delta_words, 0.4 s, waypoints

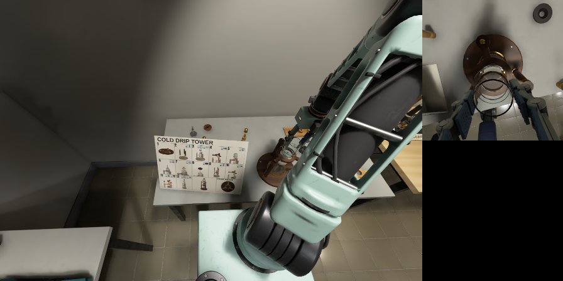R 362 581 403, 0 100 0, 100 0 4, 56. Base. Camera 1575, 0 82 58, 100 0 0

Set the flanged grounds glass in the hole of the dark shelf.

R down 19 away 1 tipaway 0 close 9 B500500500
